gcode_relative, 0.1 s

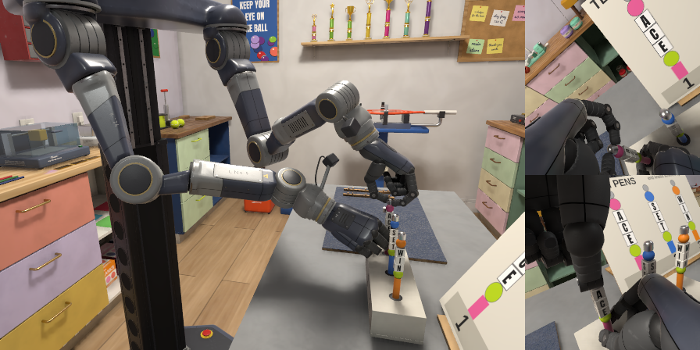R 597 154 77, 38 65 -66, 91 -40 14, 0, tips 15 35 125, 16 57 126, 7 44 64, -10 42 57, -22 42 52. L 595 161 158, 1 0 -100, -89 -45 -1, 0, tips 9 -36 107, 26 -55 109, 6 -45 79, -10 -41 70, -22 -39 63. Base. Camera 826 -493 412, -64 72 -28, 75 66 -2

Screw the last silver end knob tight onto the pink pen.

T1 G91 G1 X0.0 Y0.0 Z0.0 A0.0 B0.0 C0.0 S0.0
T2 G91 G1 X0.0 Y0.0 Z0.0 A0.0 B0.0 C0.0 S3.2
T2 M100 (thumb) 1.3 0.2 0.0
